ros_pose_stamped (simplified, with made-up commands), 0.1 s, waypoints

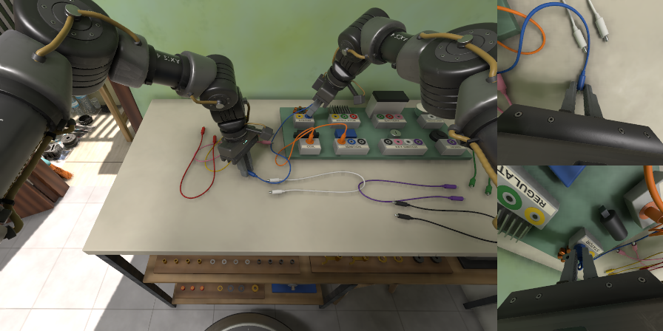R 747 -201 71, 18 30 -94, -87 50 0, 11. L 546 7 14, -14 -22 -97, -83 56 0, 15. Base. Camera 125 1 536, 64 0 -77, 0 -100 0
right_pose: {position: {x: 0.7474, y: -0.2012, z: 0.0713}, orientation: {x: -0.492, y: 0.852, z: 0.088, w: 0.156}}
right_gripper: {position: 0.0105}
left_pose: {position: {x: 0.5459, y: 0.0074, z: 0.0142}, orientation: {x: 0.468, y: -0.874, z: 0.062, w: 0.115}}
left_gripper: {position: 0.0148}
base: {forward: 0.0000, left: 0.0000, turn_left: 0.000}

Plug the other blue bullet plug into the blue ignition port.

right_pose: {position: {x: 0.7463, y: -0.2035, z: 0.0566}, orientation: {x: -0.493, y: 0.852, z: 0.088, w: 0.149}}
right_gripper: {position: 0.0000}
left_pose: {position: {x: 0.5469, y: 0.0070, z: 0.0121}, orientation: {x: 0.472, y: -0.872, z: 0.062, w: 0.115}}
left_gripper: {position: 0.0025}
base: {forward: -0.0002, left: 0.0000, turn_left: 0.000}
